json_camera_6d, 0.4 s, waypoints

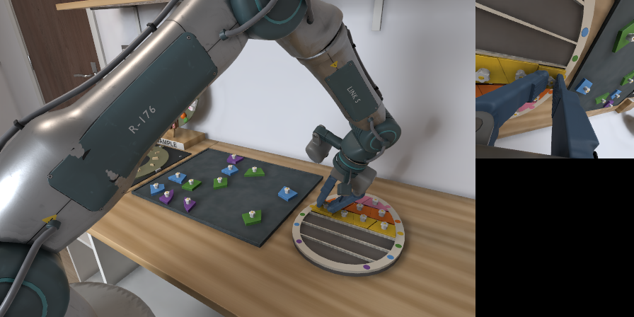R 214 108 798, -20 68 70, -79 -53 29, 13. Base. Camera 496, -7 -90 -43
{"arm": {"position": [0.214, 0.108, 0.798], "rotation": [-0.574, 0.498, -0.650, -0.794, -0.535, 0.290], "gripper": 0.013}, "base": [0.000, 0.000, 0.000]}

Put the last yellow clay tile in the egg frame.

{"arm": {"position": [0.212, 0.113, 0.801], "rotation": [-0.576, 0.449, -0.683, -0.792, -0.514, 0.330], "gripper": 0.008}, "base": [0.000, 0.000, 0.000]}
